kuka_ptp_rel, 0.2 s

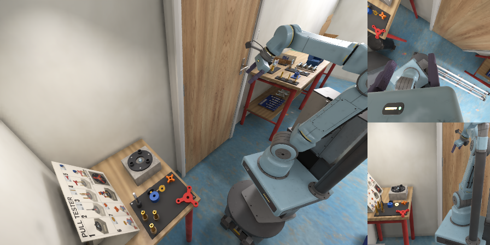R joints 47 -25 -19 109 -13 77 111, 170 -265 527, 45 -33 -83, -40 -91 15, 72. Torso joints 475. Base. Camera 673 384 870, -19 -73 -66, -96 27 -2

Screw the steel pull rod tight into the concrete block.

PTP_REL {A1 -0.10, A2 0.06, A3 -0.49, A4 -0.09, A5 0.08, A6 0.12, A7 -0.43}
SET_base({forward 21.3, left 10.7, turn_left -3.08})
